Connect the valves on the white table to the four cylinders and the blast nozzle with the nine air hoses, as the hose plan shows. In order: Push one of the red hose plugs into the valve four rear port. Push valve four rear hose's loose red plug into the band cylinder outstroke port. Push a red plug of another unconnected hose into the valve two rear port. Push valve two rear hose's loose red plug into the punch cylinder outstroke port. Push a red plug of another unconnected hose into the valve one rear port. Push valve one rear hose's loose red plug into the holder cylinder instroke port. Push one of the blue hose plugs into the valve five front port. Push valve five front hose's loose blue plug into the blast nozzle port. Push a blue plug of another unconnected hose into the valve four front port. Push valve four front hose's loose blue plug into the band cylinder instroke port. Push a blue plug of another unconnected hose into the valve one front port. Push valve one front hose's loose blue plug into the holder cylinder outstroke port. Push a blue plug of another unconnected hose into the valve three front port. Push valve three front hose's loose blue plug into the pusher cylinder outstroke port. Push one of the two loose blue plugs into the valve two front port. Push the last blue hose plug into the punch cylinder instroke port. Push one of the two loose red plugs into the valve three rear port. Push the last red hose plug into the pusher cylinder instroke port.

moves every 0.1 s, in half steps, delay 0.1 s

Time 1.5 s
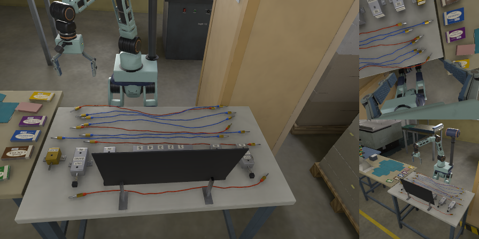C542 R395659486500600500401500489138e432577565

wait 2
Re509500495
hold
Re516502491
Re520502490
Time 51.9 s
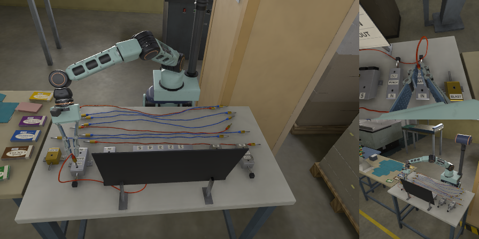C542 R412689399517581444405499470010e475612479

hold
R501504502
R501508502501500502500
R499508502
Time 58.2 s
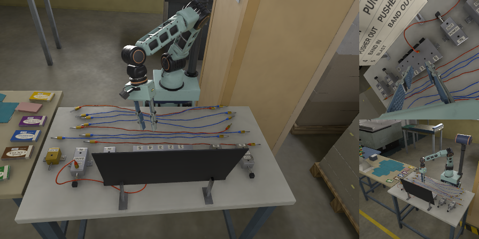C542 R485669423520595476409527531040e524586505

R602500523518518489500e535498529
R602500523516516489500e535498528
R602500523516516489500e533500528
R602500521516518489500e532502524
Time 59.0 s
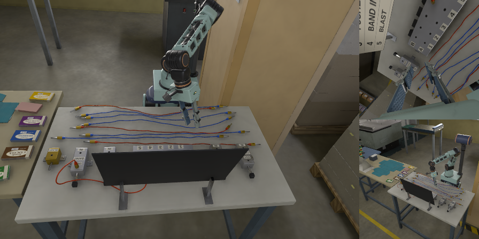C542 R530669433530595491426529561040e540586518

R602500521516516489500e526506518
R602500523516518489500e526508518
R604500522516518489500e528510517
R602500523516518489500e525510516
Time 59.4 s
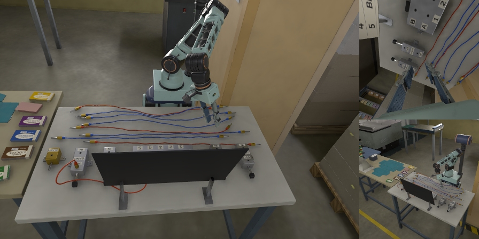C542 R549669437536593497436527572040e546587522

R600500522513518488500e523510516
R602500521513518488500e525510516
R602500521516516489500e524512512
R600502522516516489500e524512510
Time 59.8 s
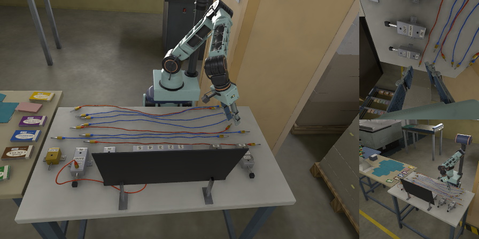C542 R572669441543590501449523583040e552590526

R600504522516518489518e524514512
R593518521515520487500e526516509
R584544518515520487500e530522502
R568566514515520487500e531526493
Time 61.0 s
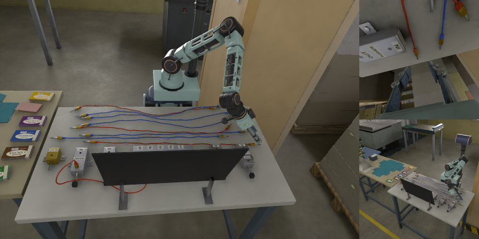C542 R608700449564576507488500599058e568605521

hold
R499510498501502502466
R499520498501506502500
R500530500500508500500
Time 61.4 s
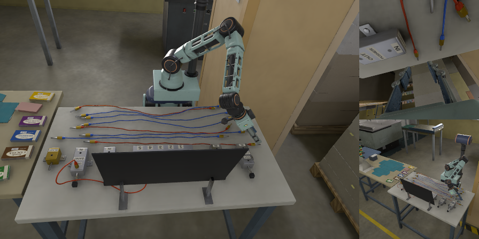C542 R608702448564577507489500599051e568605521

R498532501500506500500
R498534499500504500500e513518494
R500532500e515520494
R501528502
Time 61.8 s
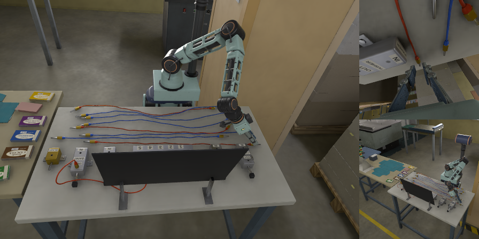C542 R608709448564577504493500600024e570608520

R500520500
R499514498
R499508498
R500502500
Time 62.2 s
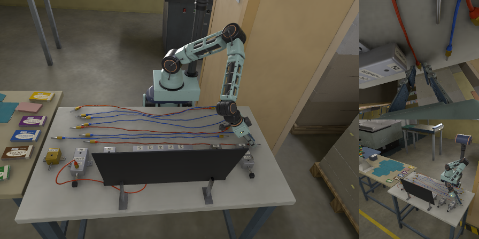C542 R608713448564577504493500600024e572610518

hold
R500500500500500500476
R500500500
hold
hold
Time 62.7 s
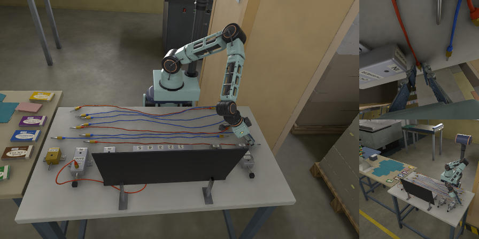C542 R608713448564577504493500600016e572610518

hold
hold
R501500502
R499498513500494500500
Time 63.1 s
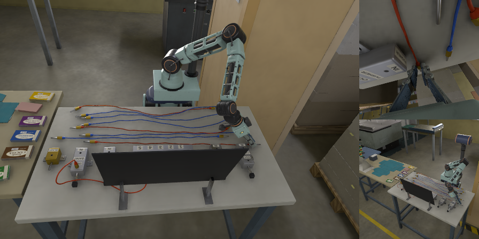C542 R608713448564577504493500600013e572610518

R498496521500490500500
R497498518500492500500
R498500507500496500510
hold
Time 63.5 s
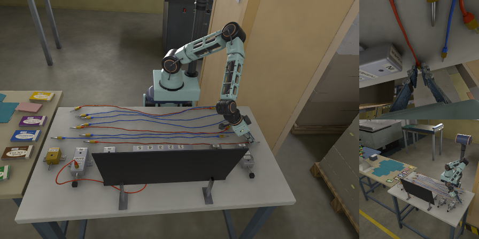C542 R608712452564577507488501599013e571609519

hold
hold
R500498500
R500486500
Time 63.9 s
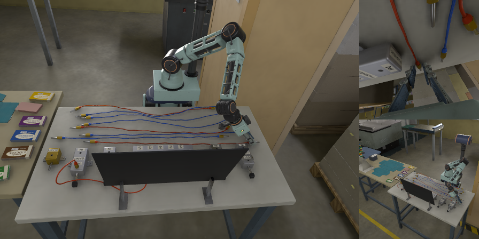C542 R608712452564577508488500599024e571609519

R498474499501500496534
R489464499502500487500e484484494
R480460497503500480500e479484483
R474468497504500476500e475488470
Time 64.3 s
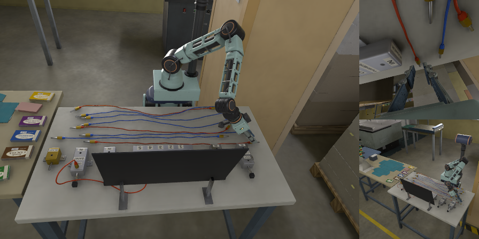C542 R607707452567574508488500599033e569607519

R470478498503500474500e476496459
R474488497502500477500
R483492499501500483500
R491496498502500491500
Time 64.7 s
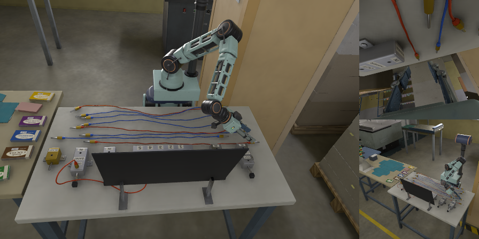C542 R601702451579561509488501599058e564605512

R498498501
hold
hold
R500500500500498500464
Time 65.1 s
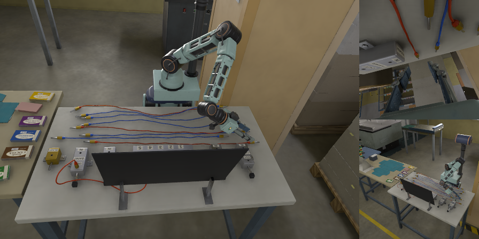C542 R600701451581557509488501599058e563605510

hold
hold
hold
hold
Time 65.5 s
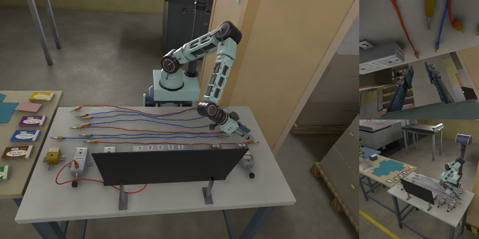C542 R600701451581557510487501599032e563606509

hold
R500502500
R506508500
R513514501
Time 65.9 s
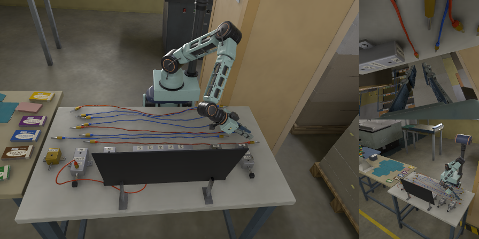C542 R600702451581557510488501599022e563606509

R515522502
R513530502502498499500
R506534500
R501534498e513524488
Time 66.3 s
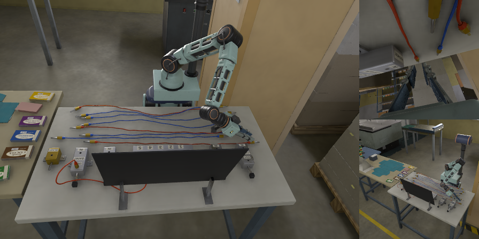C542 R603707452581557511487500599022e565609508

R500526500e513520494
R500522500
R500518500
R500516500
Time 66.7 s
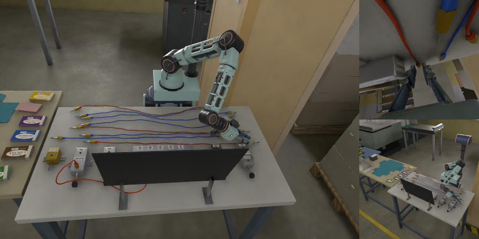C542 R603713451581557511487500599022e567613505

R500510500
hold
hold
R500506500501500502490
R500506500501500502490
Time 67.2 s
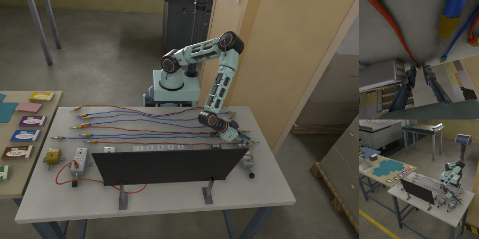C542 R603714451582557511487500599022e567614504

R500506500501500502480
hold
hold
hold
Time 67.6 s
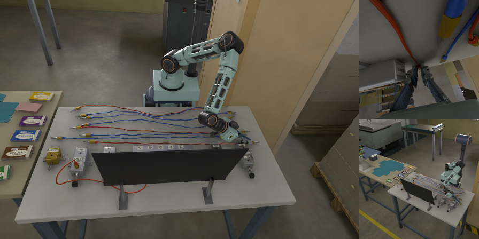C542 R603714451582557511487500599011e567614504

R500502500499500502500
R498486501497498505500
R496464499496496507500
R486438496491492513500e488456539
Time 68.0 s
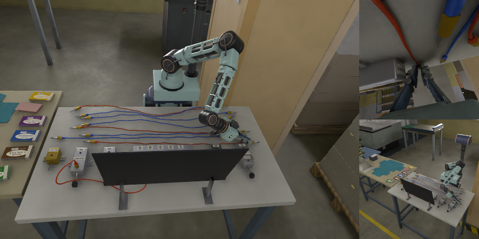C542 R603713451581558511486501599010e567613505

R477426492487490518500e484452546
R467418487483486521500e478450548
R458418483482484524500e475456543
R450416479480484526500e474460541
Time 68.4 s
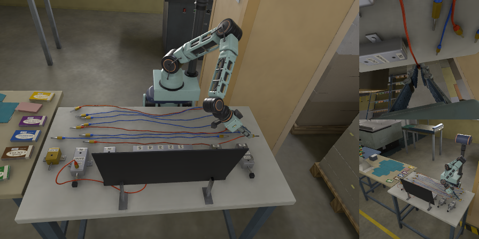C542 R598698450572569511478508597010e564603515

R450418479480484526500e477466538
R453418480480482524500e480472533
R453418480480482524500e483478530
R453420480480484526500e487482527
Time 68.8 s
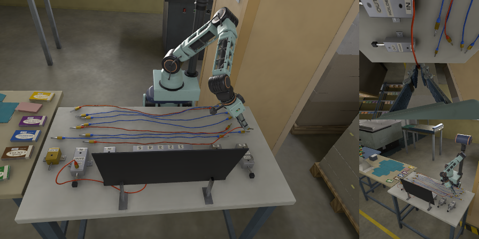C542 R587679445556583507464516592010e558595523

R450422479480484526500e488486522
R443436475480484526500e491490513
R435452471480484526500e493494506
R424474466480482526500e498498501
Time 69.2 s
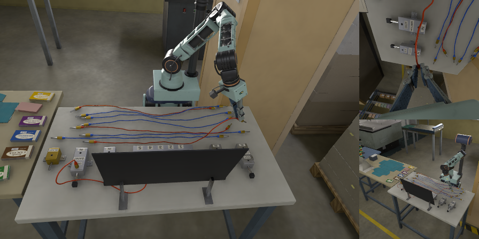C542 R576663440537593499449521584010e556592528

R415492464480482524500e501502496
R409500459479484527500
R409502459479484527500
R409500459479484527500
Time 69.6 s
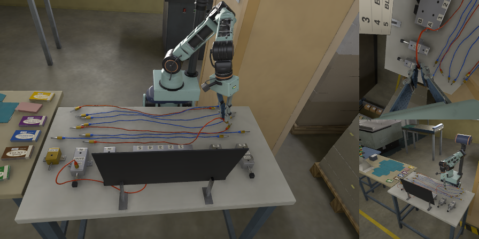C542 R557659432520597489435522573010e555592528

R409500459479484527500
R407500458479484527500e504502499
R409500459479484527500e506504498
R409502459479486527500
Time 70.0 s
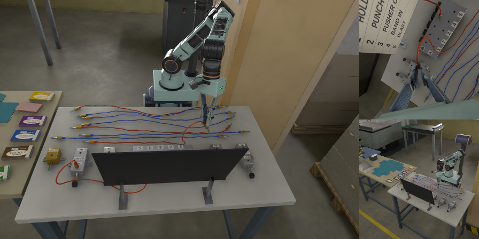C542 R537659424503597475422518560010e554591527

R412506463479486527500
R421520464479484527500
R435540469479484527500
R457570479482486524500
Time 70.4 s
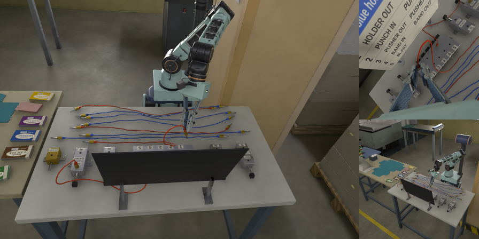C542 R518661416488591460413510548010e554591527

R476590490485490519500
R493592496489492513500e515512494
R500584500492494509500e511512487
R502566499495498505500e504506486
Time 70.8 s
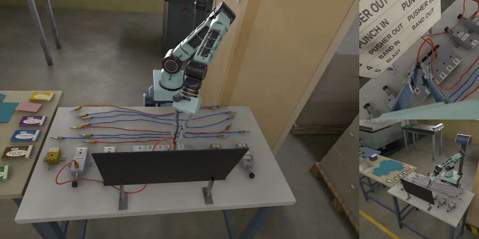C542 R511678412479583449408501540010e556592526

R501546502497498503500e499502488
R502524501e498500492
Re497500497
R500502500
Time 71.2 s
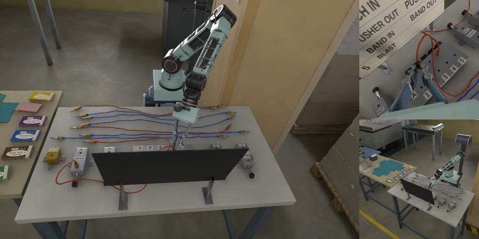C542 R511689412477581446407499538010e556593524

R500500500
hold
hold
R500506500501502504500
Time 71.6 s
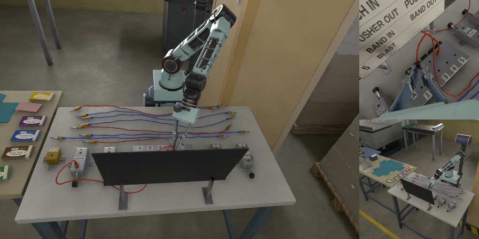C542 R511689412478581446407500538010e556593523

R498510499504502507500
R499512498
R498512501
R500512500
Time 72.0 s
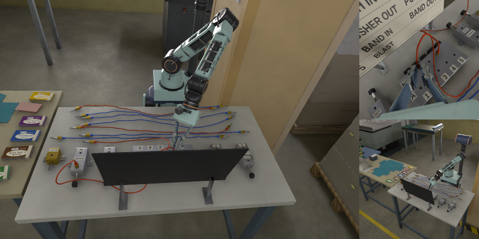C542 R511691412474582448408496539010e559596522

R500512500
R500516500
R500522500
R500522500
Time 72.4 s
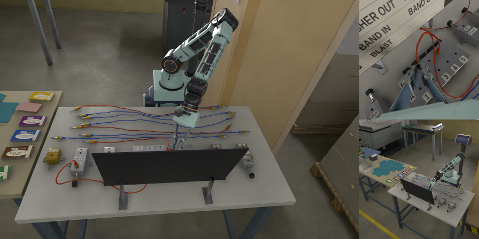C542 R511694412474581448408496539010e559596521

R501528502
R501530502
R501534502
R502538501
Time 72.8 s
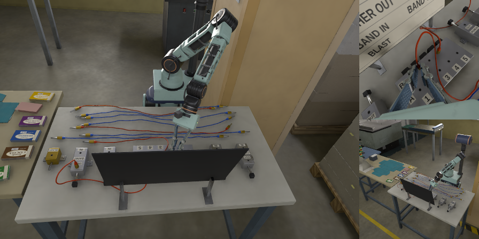C542 R511696412474580446408496539010e558596519

R502538501
R502532501
hold
R501516502
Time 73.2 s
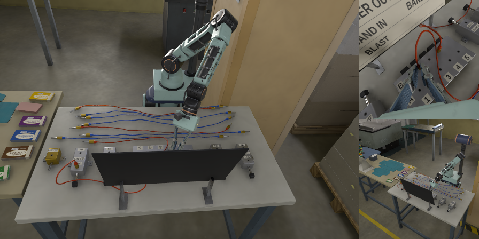C542 R511699412474580446408496539010e558596518

R501506502
R501500502
R501496502
R501494502
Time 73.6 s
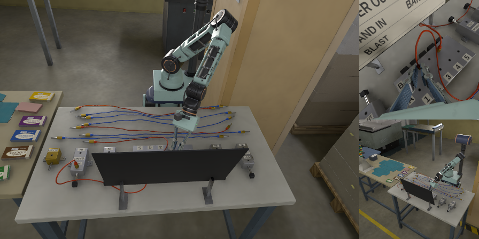C542 R511699412474581448408496539010e558597518

hold
hold
R501498502
hold
hold
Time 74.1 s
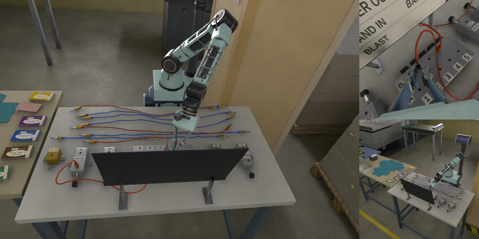C542 R511699412475582448408496539010e558597518

hold
R500500500
hold
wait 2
R500500500500500500513
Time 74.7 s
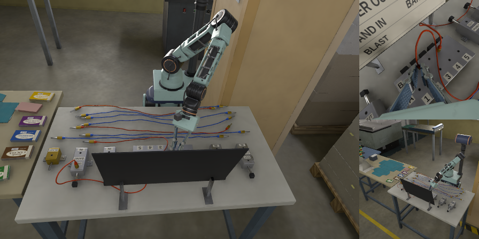C542 R511699412475582448408496539010e558597518

hold
hold
hold
R501496504
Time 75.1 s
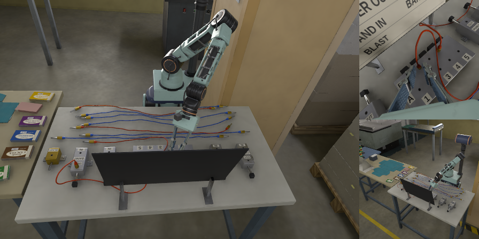C542 R511699412475582448408496539024e558597518

R505480511
R510462522500500500516
R511446532502498501500
R508436535505494505500
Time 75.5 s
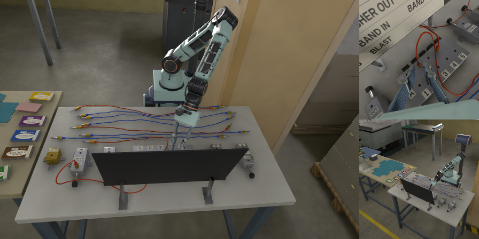C542 R513693415475582448408496538026e559595523

R496434528513486511500
R480440518521480515500
R470448511523478516500
R467452507523478516500e485492490
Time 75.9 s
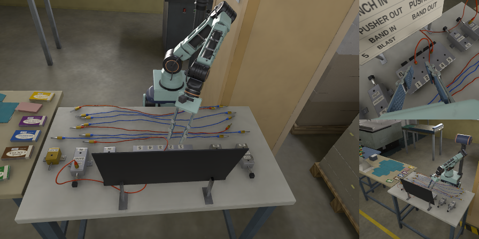C542 R511681421474584453405487529040e558592531

R467458507521478517500
R462464507521476517500
R453474509523476516500
R444484510523478516500
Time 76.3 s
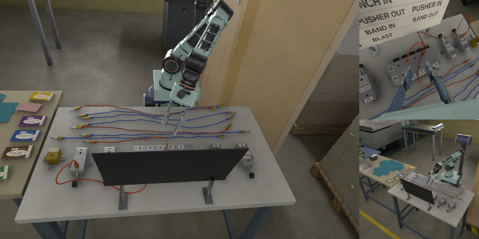C542 R503671423471589464405471506040e553590529

R442492508521478517500
R439498511521478517500
R435500512521478517500
R437500512521478517500
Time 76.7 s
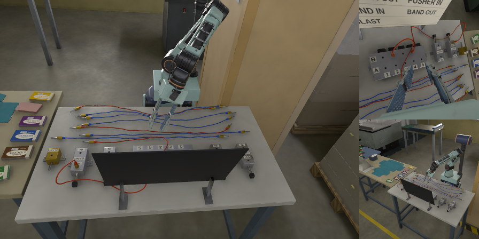C542 R491669425466590473409461486040e547588524

R437500512521476517500e484500473
R435500512523476516500e486502473
R435500512523478516500e486502473
R435500512521478517500e485502475
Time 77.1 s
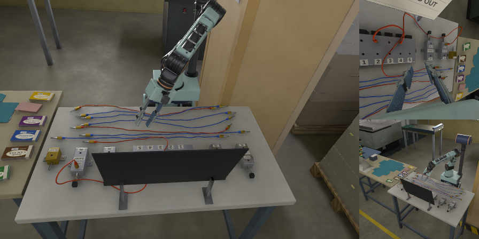C542 R477669428459589482418455463040e542587518

R437500512521478517500e485502477
R437500512521478517500e487502477
R435500512521478517500e488504479
R435500512521476517500e488504479
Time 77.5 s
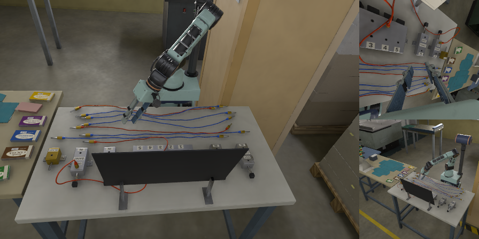C542 R461669431450586490434454441040e539587513

R435498512521476517500e488506480
R437500512521478517500e490506480
R437502512521478517500e490506478
R441504511521478515518e492506479
